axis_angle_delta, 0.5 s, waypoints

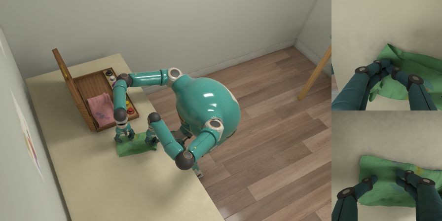R 544 -19 20, -8 5 -100, -100 -1 8, 39, tips 0 -28 145, 12 28 146, -12 28 146. L 406 69 19, 0 1 -100, 100 -1 0, 0, tips 0 6 144, 12 -1 146, -12 0 145. Base. Camera 903 917 1554, -35 -52 -78, -88 47 8

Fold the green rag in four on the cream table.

right position: 0.0 0.0 -0.3; rotation: -0.72 0.69 0.02 0.5; gripper: 4.2; thumb: 0.0 -0.3 0.1; index: 0.0 0.0 0.0; middle: 0.0 0.1 0.0
left position: -1.4 1.2 -0.2; rotation: 0.48 0.88 0.05 0.5; thumb: 0.0 -0.4 -0.1; index: 0.0 0.3 -0.1; middle: 0.0 0.2 -0.1
base: 0.0 -0.1 0.0
